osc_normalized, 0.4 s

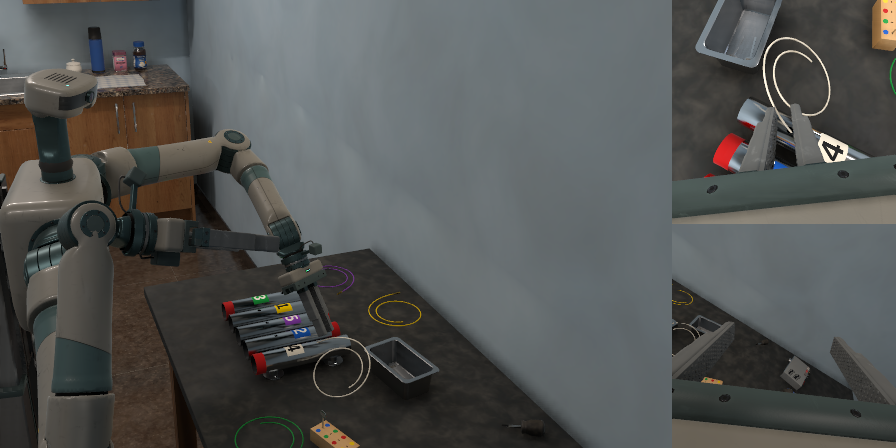R 393 -428 575, 92 25 -29, 35 -86 37, 128. L 624 37 104, 31 -46 -83, -72 -68 11, 19. Base. Camera 271 -1503 1085, 22 89 -40, 97 -23 2

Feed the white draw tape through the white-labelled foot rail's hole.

[0.001, -0.003, -0.001, 0.000, 0.000, 0.000, -1.00, 0.099, -0.148, 0.002, 0.360, -0.097, -0.199, 0.70, 0.000, 0.000, 0.000]
